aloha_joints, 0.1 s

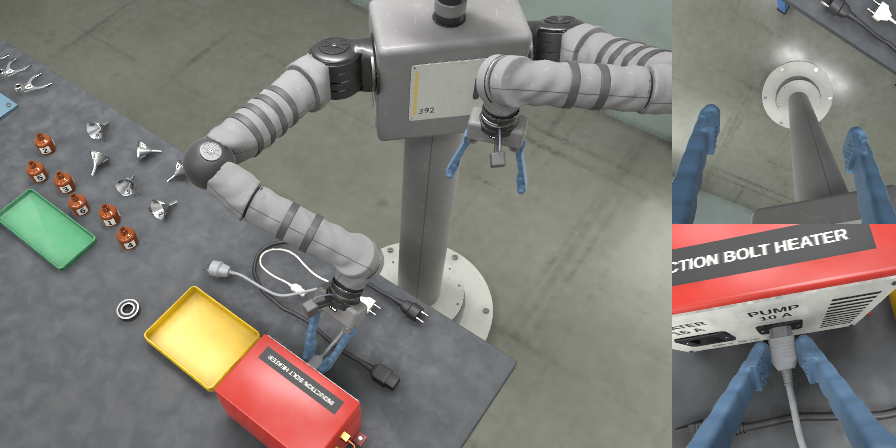R joints 98 50 -114 113 -157 100 -98, 573 -343 74, 41 -40 -82, -69 -72 1, 25. L joints 115 23 -81 117 -101 117 -145, 339 25 315, 0 0 -100, -40 -92 0, 124. Camera 1141 -294 1332, -58 1 -81, 9 99 -5
[2.002, 0.398, -1.410, 2.042, -1.754, 2.051, -2.538, 1.00, 1.704, 0.878, -1.997, 1.967, -2.746, 1.754, -1.707, 0.20]

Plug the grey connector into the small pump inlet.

[2.001, 0.397, -1.411, 2.039, -1.755, 2.051, -2.540, 1.00, 1.697, 0.884, -1.991, 1.926, -2.739, 1.724, -1.726, 0.00]
